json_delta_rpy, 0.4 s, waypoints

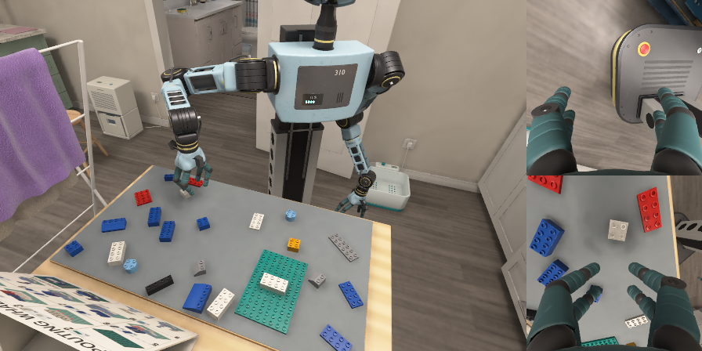R 243 -445 917, 1 1 -100, -63 78 0, 37, tips 18 -27 131, 19 27 131, -19 27 131, -19 -27 131. L 58 268 469, 0 -17 -98, 0 -98 17, 112, tips 19 66 131, 19 -66 131, -19 -66 131, -19 66 131. Base. Camera 947 -386 1499, -76 17 -62, 20 98 3

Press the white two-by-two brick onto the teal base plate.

{"right": {"position": {"x": -41.2, "y": -23.5, "z": -22.4}, "rotation": {"roll": -0.3, "pitch": 0.7, "yaw": -8.9}, "thumb": {"thumb_x": 0.0, "thumb_y": -0.2, "thumb_z": 0.0}, "index": {"index_x": 0.0, "index_y": -0.1, "index_z": 0.1}, "middle": {"middle_x": 0.0, "middle_y": -0.1, "middle_z": 0.1}, "ring": {"ring_x": 0.0, "ring_y": -0.4, "ring_z": 0.1}}, "left": {"position": {"x": -0.1, "y": 0.0, "z": -0.1}, "rotation": {"roll": 0.0, "pitch": 0.1, "yaw": 0.0}, "index": {"index_x": 0.0, "index_y": -0.1, "index_z": 0.0}, "middle": {"middle_x": 0.0, "middle_y": -0.1, "middle_z": 0.0}, "ring": {"ring_x": 0.0, "ring_y": 0.1, "ring_z": 0.0}}, "base": {"forward": -0.1, "left": 0.0, "turn_left": 0.0}}
